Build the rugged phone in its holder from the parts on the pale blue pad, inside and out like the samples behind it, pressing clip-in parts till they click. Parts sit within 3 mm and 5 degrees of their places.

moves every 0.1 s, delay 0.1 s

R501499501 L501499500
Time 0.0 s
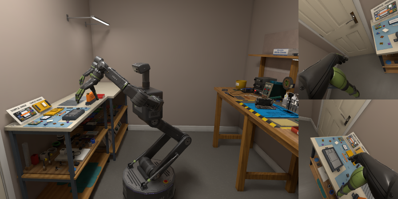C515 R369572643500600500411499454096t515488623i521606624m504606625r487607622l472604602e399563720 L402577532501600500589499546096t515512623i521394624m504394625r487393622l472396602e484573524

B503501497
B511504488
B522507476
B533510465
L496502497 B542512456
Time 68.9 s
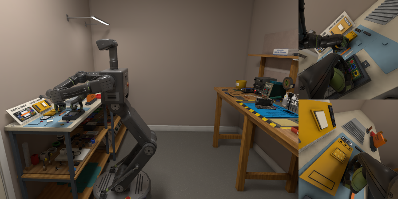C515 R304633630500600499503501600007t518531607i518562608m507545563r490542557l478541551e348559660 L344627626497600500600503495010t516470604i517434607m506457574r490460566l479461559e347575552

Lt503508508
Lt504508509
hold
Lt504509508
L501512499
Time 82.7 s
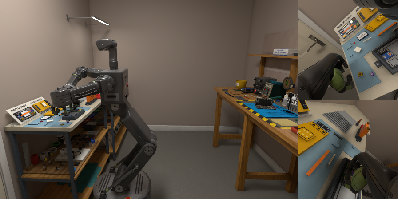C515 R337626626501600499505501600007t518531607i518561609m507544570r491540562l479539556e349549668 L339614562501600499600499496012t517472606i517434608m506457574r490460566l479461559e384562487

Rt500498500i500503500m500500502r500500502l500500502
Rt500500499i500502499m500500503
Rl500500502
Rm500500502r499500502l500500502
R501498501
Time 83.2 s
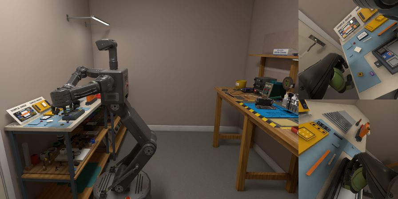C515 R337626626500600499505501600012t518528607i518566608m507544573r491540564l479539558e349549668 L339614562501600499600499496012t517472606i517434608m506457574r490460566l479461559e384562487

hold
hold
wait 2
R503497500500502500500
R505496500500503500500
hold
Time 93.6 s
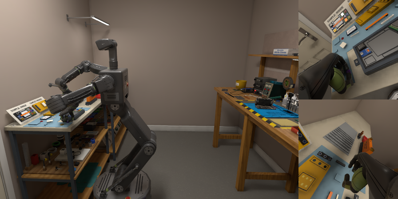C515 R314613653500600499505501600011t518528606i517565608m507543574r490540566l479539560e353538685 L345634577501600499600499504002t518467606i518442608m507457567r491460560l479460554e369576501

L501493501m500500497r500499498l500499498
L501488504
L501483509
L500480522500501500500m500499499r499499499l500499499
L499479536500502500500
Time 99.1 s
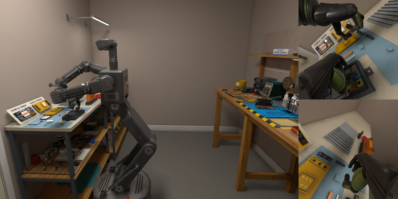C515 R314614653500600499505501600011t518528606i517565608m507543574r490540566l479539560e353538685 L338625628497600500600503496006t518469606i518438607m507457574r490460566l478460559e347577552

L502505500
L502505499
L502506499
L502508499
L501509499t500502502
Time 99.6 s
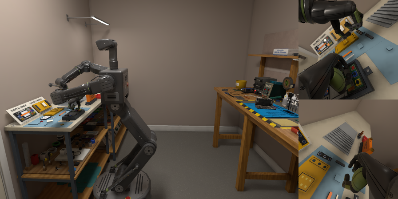C515 R314613653500600499505501600011t518528606i517565608m507543574r490540566l479539560e353538685 L339626628497600501600503496005t517467604i518438607m507457574r490460566l479461559e348578552

L501510499t501503503
L501511499t501504505i500499501
L501511499t501504505
Lt501505506
Lt501505507i499499501
L501512498t501506507
Lt502506507
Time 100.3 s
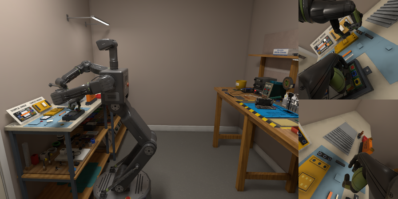C515 R314613653500600499505501600011t518528606i517565608m507543574r490540566l479539560e353538685 L339627628497600501600503496005t516467603i518437607m507457574r490460566l479461559e348579552

L501512498t502507508i499499502
R500499501 L501511498
R500495507 L500507498t503508509
R501491517 L499502498t503509509e499496500
R502491533 L499498499
R504494546 L500495499t502509506i500499499
R505500543 L499493496499501500500
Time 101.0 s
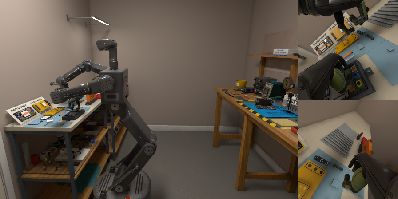C515 R314611661500600499505501600011t518528606i517565608m507543574r490540566l479539560e356536692 L338625628497600501600503496008t518470609i517437609m507457574r490460566l479461559e347577552

R504505532 L493490490499503500500t500505501i500500499
R503506516 L481489479500505500500t499499498
R502504505 L471491469500507500500t498494495
R500502499 L465494462500508500500t498494495
R500500499 L463496461500509500500e511489452
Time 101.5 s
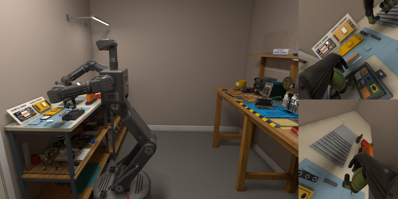C515 R315613676500600499505501600011t518528606i517565608m507543574r490540566l479539560e361536703 L330621620498600499599502489013t518474610i518436608m507457574r490460566l479461559e348573540

L462499461500510499500e513488457
L462501461500510499500t500499499
L461503461500509500500
L462507462500509500500
L463512463500509500500
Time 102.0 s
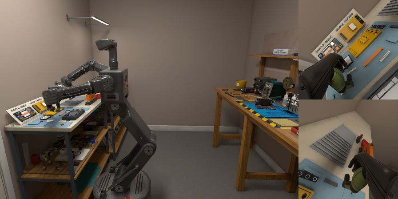C515 R315614676500600499505501600011t518528606i517565608m507543574r490540566l479539560e361537703 L311621601500600499596500473008t517470607i518436608m507457574r490460566l479461559e355568518

L466515465500508500500
L475517474500506500500
L485517485500504500500
L494512493
L499506498
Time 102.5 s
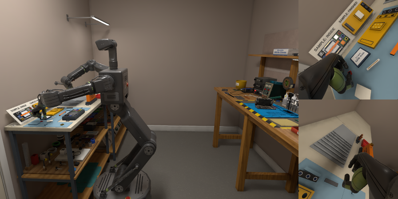C515 R315614675500600499505501600011t518528606i517565608m507543574r490540566l479539560e361537703 L293630583501600499591499459008t517470606i518436608m507457574r490460566l479461559e360570511

L501502500
hold
hold
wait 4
R502499499 L501499501
hold
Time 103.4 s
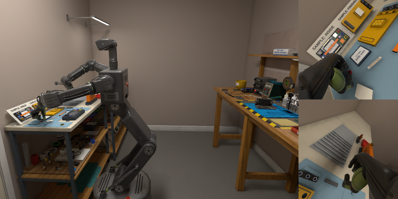C515 R315614675500600499505501600011t518528606i517565608m507543574r490540566l479539560e361536703 L292632583501600499591499459008t517470606i518436608m507457574r490460566l479461559e360571511

hold
hold
L501501500
L501503501
L501503501
L501502500e498498502
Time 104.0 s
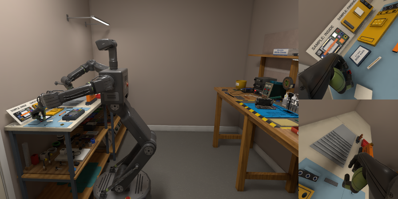C515 R315614675500600499505501600011t518528606i517565608m507543574r490540566l479539560e361536702 L292633583501600499591499459008t517470606i518436608m507457574r490460566l479461559e360572512

L501501500
hold
hold
Lt500496500i501505500
hold
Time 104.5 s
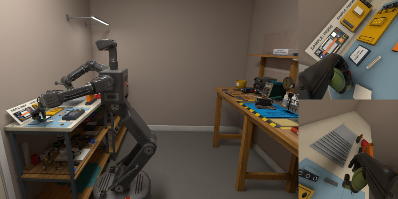C515 R315613675500600499505501600011t518528606i517565608m507543574r490540566l479539560e361537703 L292634583500600499591499459008t517470606i518436608m507457574r490460566l479461559e359571512

Lt500496500i500505500
Li500505500
Lt500502500i500501500
Lt501500499i501503498
Lt501498498i501503497m500500498r500500497l500500498
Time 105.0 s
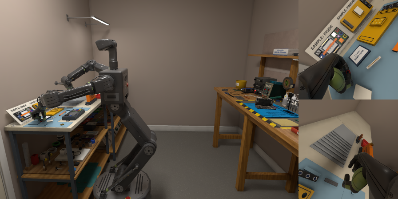C515 R315614675500600499505501600011t518528606i517565608m507543574r490540566l479539560e361537703 L292634583500600499591499459003t517467607i518442609m507457574r490460566l479461559e359571512

Lm500500497
Lt500496498i500505498m500500497l500500497
Li501506498m500500497r500500497
Lt500495498m500500497l501499497
Li501507497m500500497r500500497
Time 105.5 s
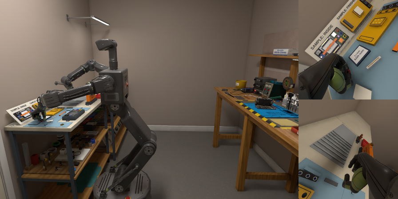C515 R315614675500600499505501600011t518528606i517565608m507543574r490540566l479539560e361537703 L292634583500600499591499459002t518467606i518442608m507456570r491460562l479461556e359571512

hold
L501498500m500500497r500500497l500500498
L501495500
L502490501500501500500
L505485504500503500500t500494497m500499497r499499498l500499498
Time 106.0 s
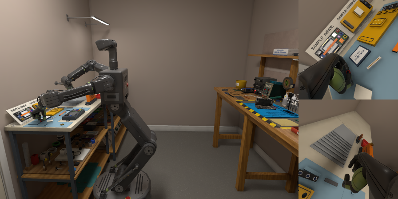C515 R315614675500600499505501600011t518528606i517565608m507543574r490540566l479539560e361537703 L292633583501600499591499459002t518467607i518442608m507456566r491460558l479460553e359571512

L512481512500508500500
L522478523500516500500
L531480533500522500500
L537484540500526500500r500498499l500499499
L539489543501529500500e492495512
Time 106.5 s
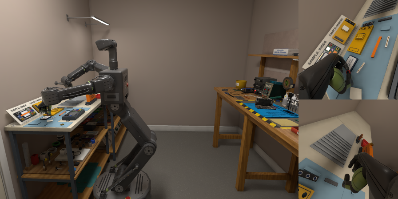C515 R315613675500600499505501600011t518528606i517565608m507543574r490540566l479539560e361537703 L303623595500600499577499436003t517467607i518442608m507455563r490459557l479459551e359567512

L539492543501529500500e490495516
L539494543500529500500
L540498543500529500500
L540500543501529500500
L540503542500529500500
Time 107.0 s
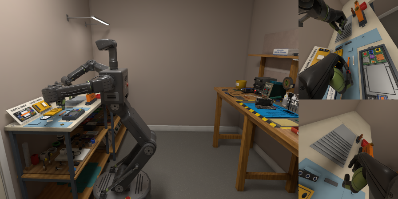C515 R315614675500600499505501600011t518528606i517565608m507543574r490540566l479539560e361537702 L322621616500600499537499407003t517467607i518442608m507455563r490457556l478458551e353566521

L534505536500525500500
L525507526501518500500
L516507515501511500500
L508506507500505500500
hold
